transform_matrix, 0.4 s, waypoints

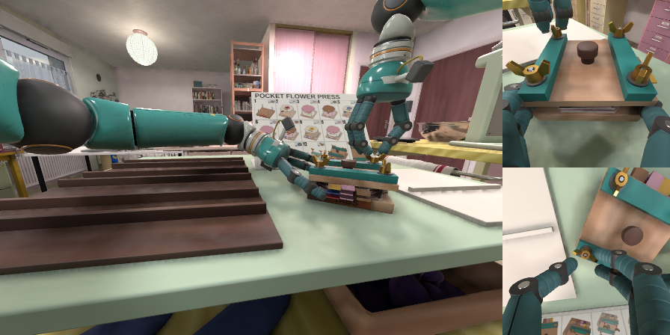R 542 -206 889, 0 0 -100, -8 100 0, 21, tips 0 -19 145, 12 19 147, -12 18 147. L 529 -106 823, -31 -85 -42, -93 37 -7, 117, tips 0 68 146, 12 -67 146, -12 -65 147. Base. Camera 184 9 925, 97 9 -23, 9 -100 0
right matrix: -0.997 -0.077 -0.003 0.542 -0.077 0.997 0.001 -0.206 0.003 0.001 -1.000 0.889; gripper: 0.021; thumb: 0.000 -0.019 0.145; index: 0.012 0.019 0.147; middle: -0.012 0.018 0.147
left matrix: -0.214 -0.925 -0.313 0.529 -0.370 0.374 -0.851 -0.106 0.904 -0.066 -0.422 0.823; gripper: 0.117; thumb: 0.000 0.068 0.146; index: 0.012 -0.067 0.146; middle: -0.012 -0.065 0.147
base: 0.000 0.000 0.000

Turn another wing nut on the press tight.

right matrix: -0.998 -0.065 -0.002 0.542 -0.065 0.998 0.000 -0.206 0.002 0.000 -1.000 0.876; thumb: 0.000 -0.020 0.145; index: 0.012 0.018 0.147
left matrix: -0.219 -0.925 -0.312 0.528 -0.371 0.374 -0.850 -0.106 0.903 -0.071 -0.425 0.820; gripper: 0.102; thumb: 0.000 0.038 0.149; index: 0.012 -0.056 0.148; middle: -0.012 -0.034 0.151
